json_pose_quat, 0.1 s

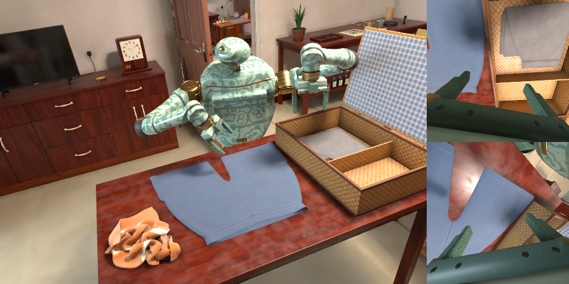R 436 -90 914, -9 57 -82, -83 41 37, 110. L 482 259 1057, 9 0 -100, -1 100 0, 110. Base. Camera 1577 -104 1596, -86 -3 -51, 3 99 -10
{"right": {"position": [0.436, -0.090, 0.914], "rotation": [0.104, -0.466, 0.832, 0.282], "gripper": 0.110}, "left": {"position": [0.482, 0.259, 1.057], "rotation": [0.044, -0.005, 0.999, 0.001], "gripper": 0.110}, "base": [0.000, 0.000, 0.000]}

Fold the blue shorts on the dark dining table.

{"right": {"position": [0.407, -0.023, 0.921], "rotation": [0.113, -0.575, 0.765, 0.266]}, "left": {"rotation": [0.044, -0.005, 0.999, 0.000]}, "base": [0.000, 0.000, -0.001]}
